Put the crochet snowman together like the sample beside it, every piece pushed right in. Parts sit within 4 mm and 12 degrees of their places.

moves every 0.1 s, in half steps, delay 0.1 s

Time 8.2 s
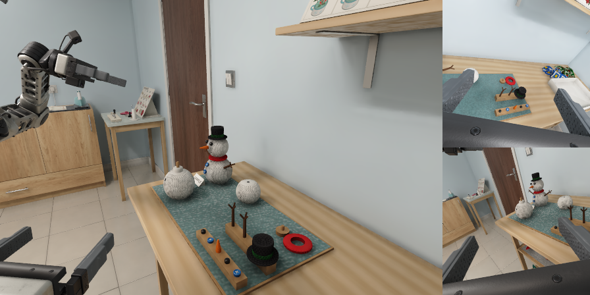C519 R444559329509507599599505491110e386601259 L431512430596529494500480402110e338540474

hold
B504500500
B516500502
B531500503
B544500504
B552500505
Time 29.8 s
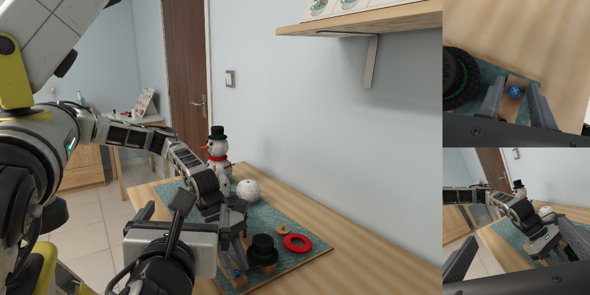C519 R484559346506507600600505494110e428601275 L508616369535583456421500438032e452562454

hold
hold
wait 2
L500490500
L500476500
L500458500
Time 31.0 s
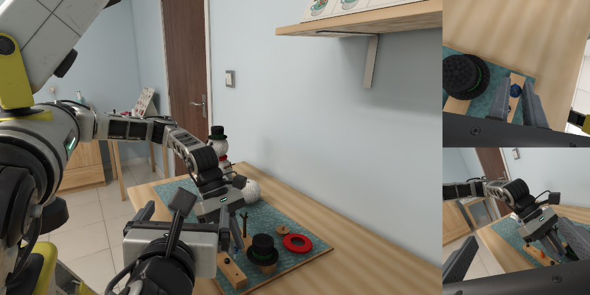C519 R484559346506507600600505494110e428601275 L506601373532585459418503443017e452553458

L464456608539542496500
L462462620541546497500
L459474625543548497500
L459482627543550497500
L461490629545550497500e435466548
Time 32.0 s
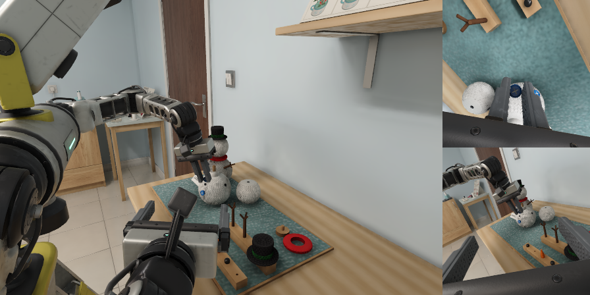C519 R484559346506507600600505494110e428601275 L486589438526596509410520539017e421532485

L483514556521522497500
L493508529512512500500
L498502512
L499500504
hold
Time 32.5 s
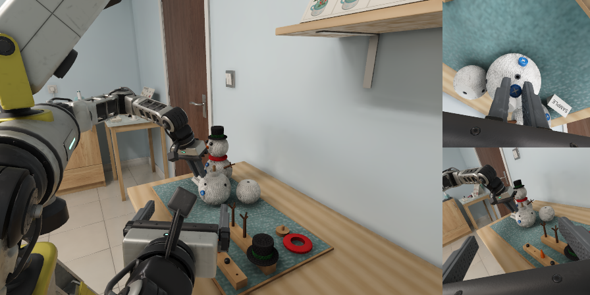C519 R484559346506507600600505494110e428601275 L482592452530593521419513557017e411534488

hold
L497508495
L493516491
L492522489498502498500
L492526489
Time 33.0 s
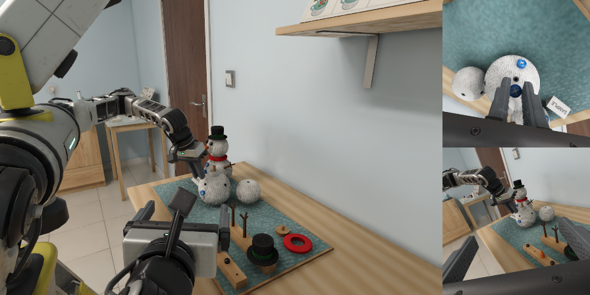C519 R484559346506507600600505494110e428601275 L481594452530593521419513557017e411534488

L497522495
L504516503
L507512507
L507510507
L509510509
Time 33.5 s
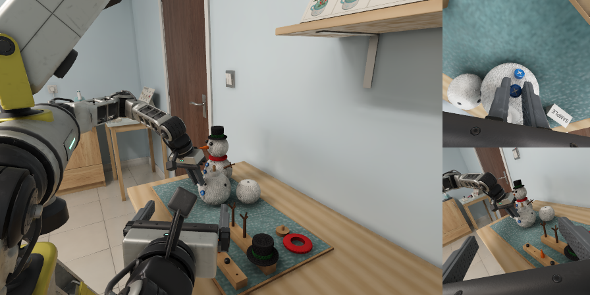C519 R484559346506507600600505494110e428601275 L481600451531593520420514558017e411537488

L509510509
L511510510
L510510512
L507508509
L503504505
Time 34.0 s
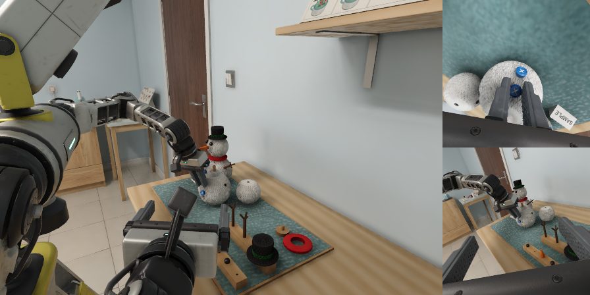C519 R484559346506507600600505494110e428601275 L484602454531593519420514558017e412538488

L502502502
hold
hold
L500500500500500500515
hold
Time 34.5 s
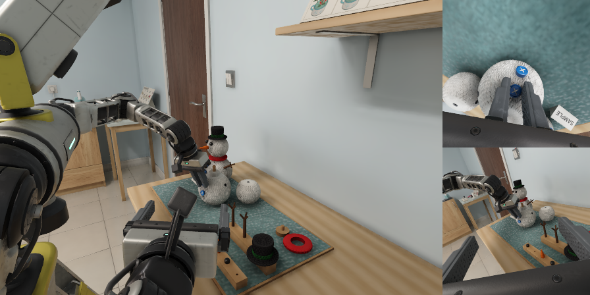C519 R484559346506507600600505494110e428601275 L484603454531593520420514558017e412538488

hold
hold
L498496498
L497492495
L491484492e498488502
L485476490e494486501
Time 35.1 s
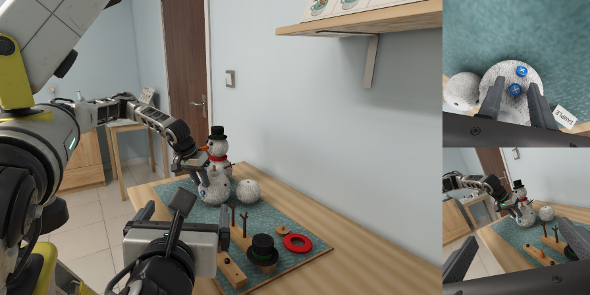C519 R484559346506507600600505494110e428601275 L483602454531593520420514558032e412538488

L495472483498498500540e504488499
L516468478492492501540e521486493
L547466475484482501540
L577468472478474500520
L600468468472468499500
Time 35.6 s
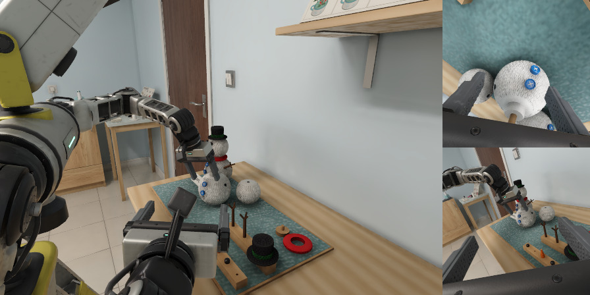C519 R484559346506507600600505494110e427600275 L489593448529595514414519548092e416534487

L611468463467464501500
L614476458464462500500
L614488450462458500500
L611502439457452501500
L609514430453448501500
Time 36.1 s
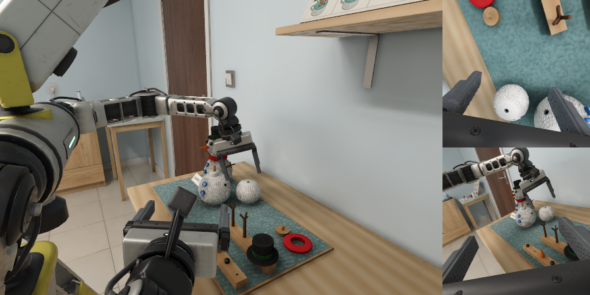C519 R484559346506507600600505494110e428600275 L523587434526596489404526499092e443536471

L601528425454448499500
L590540421454448499500
L574554419454448499500
L556568416456448499500
L541572422460454500500
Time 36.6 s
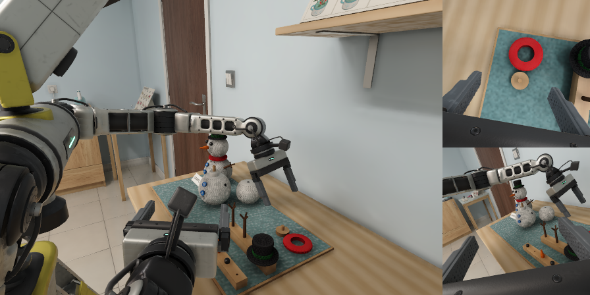C519 R484559346506507600600505494110e428600275 L544597414536586465416515449092e455546457

L529564436468464499500
L517546456478474498500
L510524477488486498500
L504510490496496499500
L500504498
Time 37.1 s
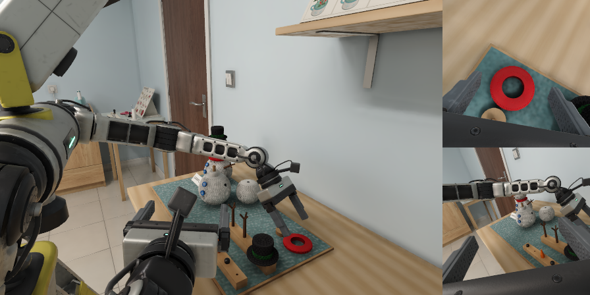C519 R484559346506507600600505494110e428600275 L550609401546577457432500427092e457557448

L500502500500500500500
hold
hold
L502514498
L505528497
L507542493
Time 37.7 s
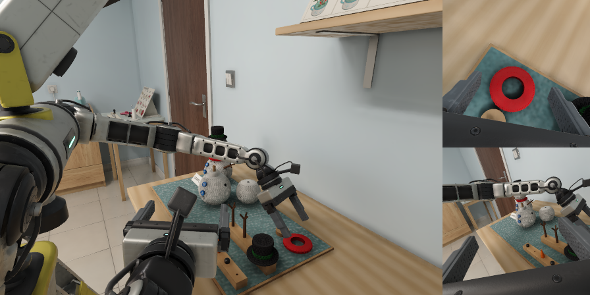C519 R484559346506507600600505494110e428600275 L551611401546577457432500427092e457558447

L507546495500498500500
L505538497
L502522498
L500510498
hold
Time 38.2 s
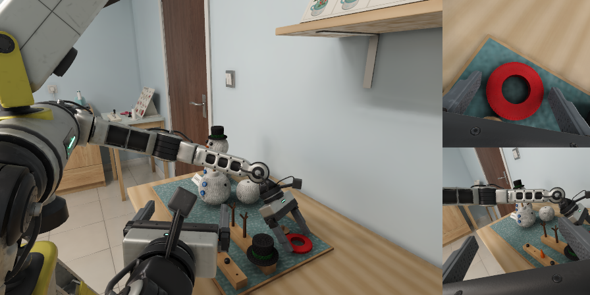C519 R484559346506507600600505494110e428600275 L552621400546577457432500427092e458563441

hold
L500500502502500500460
L500500502502500500460
L500500500500500500460
L502500500498500500490
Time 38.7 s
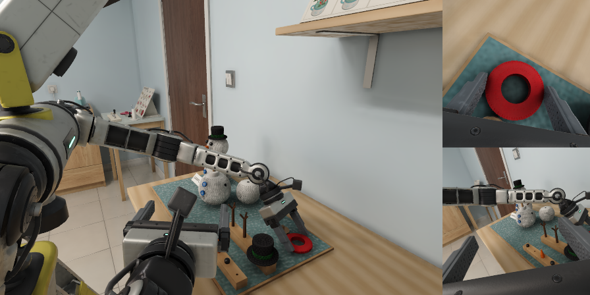C519 R484559346506507600600505494110e428600275 L552621400546578458432500427077e458563441

L500500500500500500490
L500500500500500500490
hold
hold
hold
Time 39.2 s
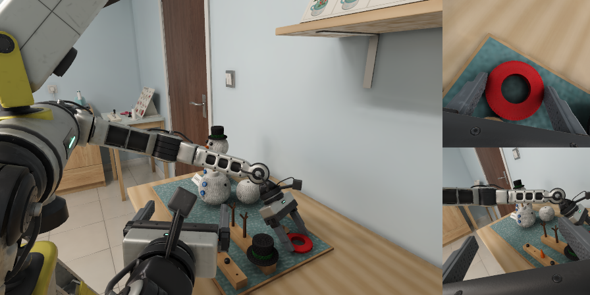C519 R484559346506507600600505494110e428600275 L552621400546577457432500427077e458563441

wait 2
L500490500
L500478500
L500462500
L498450502
L492436509500496500500
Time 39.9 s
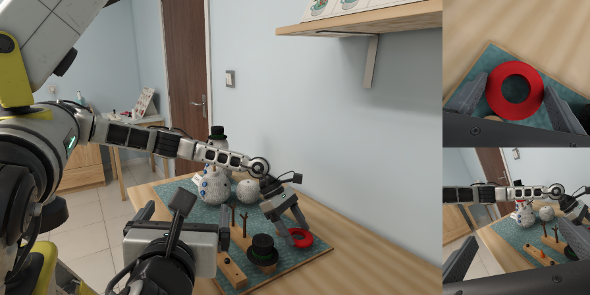C519 R484559346506507600600505494110e428600275 L552615400547577457432500426077e458561443

L483426519500490500500
L473414532500484500500e477446569
L463404543500478502500
L455398550500476502500
L453396555500474500500
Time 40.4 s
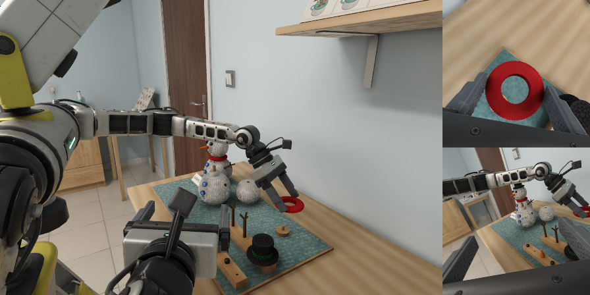C519 R484559346506507600600505494110e428601275 L545592408552578465444500417077e453548459

L450404561500470500500
L443414566500466502500
L435430575500462502500
L427446585500458500500
L422460591500456500500
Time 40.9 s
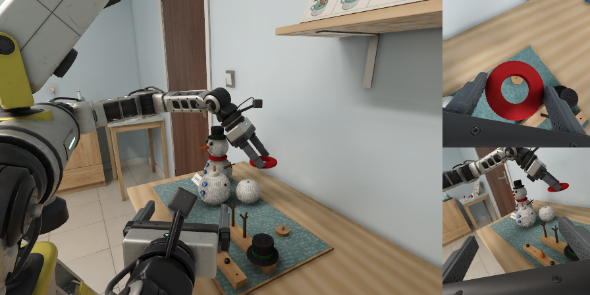C519 R484559346506507600600505494110e428601275 L529568427561577483473500404077e438534476

L418472592500454502500
L420498590500454502500e419490536
L425526587500458502500
L428556582500460502500
L433574576500462500500
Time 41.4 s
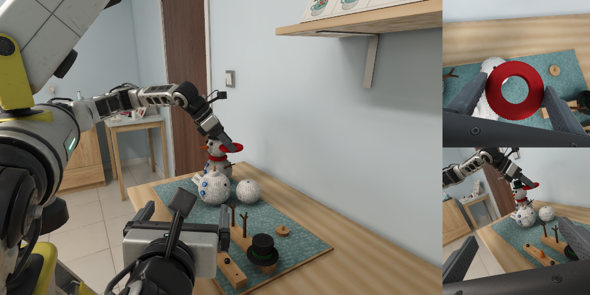C519 R484559346506507600600505494110e428601275 L505570453562577511518500402077e411533488

L443570564500468500500
L454556549502476500500
L471538532502484502500
L485520518500492502500
L495506507500496500500
